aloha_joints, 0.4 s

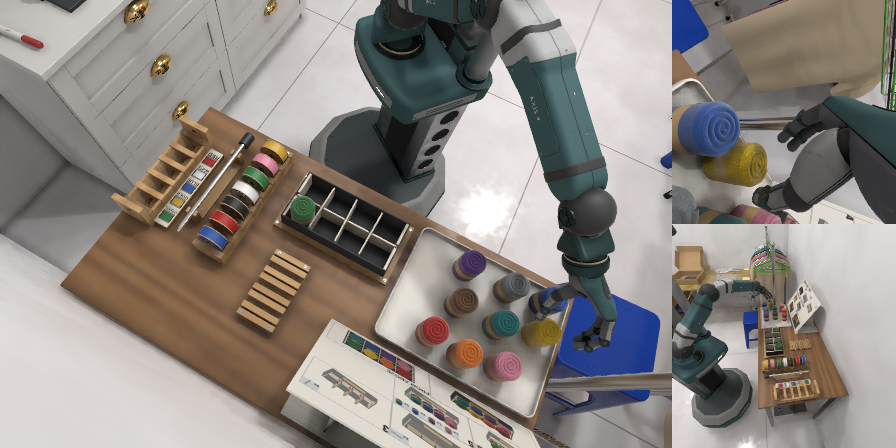R joints -86 44 65 23 -46, 131 756 903, 45 27 -85, -51 86 0, 58, tips 16 10 124, 22 84 126, 4 84 125. Torso joints 472. Base. Camera 589 676 1632, -21 -32 -92, -91 40 7
[-1.496, 0.774, 1.141, 0.400, -0.802, 0.61, 0.016, 0.010, 0.124, 0.022, 0.084, 0.126, 0.004, 0.084, 0.125, 0.472, 0.000, 0.000, 0.000]

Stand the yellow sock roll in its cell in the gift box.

[-1.494, 0.800, 1.180, 0.336, -0.803, 0.61, 0.016, 0.010, 0.124, 0.022, 0.084, 0.126, 0.004, 0.084, 0.125, 0.472, 0.000, 0.000, 0.000]
